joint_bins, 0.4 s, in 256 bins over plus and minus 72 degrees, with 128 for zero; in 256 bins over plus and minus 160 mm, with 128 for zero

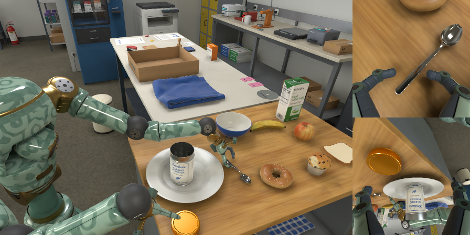R joints 67 15 -49 74 79 -90 -137, 473 17 1003, -4 53 -85, -100 -6 0, 83, tips 0 -57 92, 0 57 93. L joints 58 18 16 42 14 -62 63, 600 364 920, 64 1 -77, 1 -100 0, 36, tips 0 24 85, 0 -23 85. Torso joints 411. Camera 679 -316 1536, -35 77 -54, 91 41 0

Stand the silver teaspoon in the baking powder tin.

128 128 128 128 128 128 128 255 128 128 128 128 128 128 129 129 128 123 129 130 125 108 128 128 128 128 128 128 128
